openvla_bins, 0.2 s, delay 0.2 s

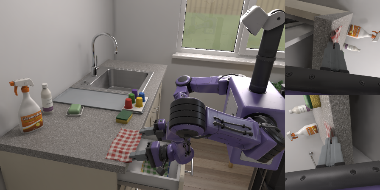R 0 184 1128, -94 17 31, 27 91 32, 2. L -39 258 959, -94 17 31, -27 -91 -33, 2. Base. Camera 1555, 4 -91 -41

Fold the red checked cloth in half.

127 130 129 129 128 129 98 127 130 129 128 128 128 98 128 128 128
